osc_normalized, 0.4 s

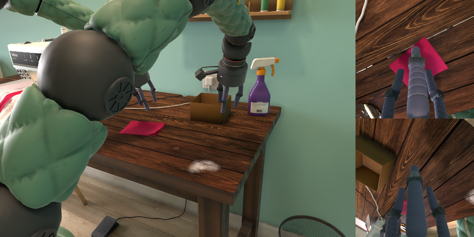R 688 -213 117, 25 21 -94, -41 -86 -30, 48. L 650 72 96, 33 -5 -94, 1 -100 6, 48. Camera -68 -478 402, 79 47 -38, 49 -87 -5

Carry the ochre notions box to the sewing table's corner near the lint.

[0.481, -0.009, -0.043, 0.284, -0.122, -0.330, 0.34, 0.537, -0.221, 0.037, -0.046, -0.262, 0.005, 0.34]
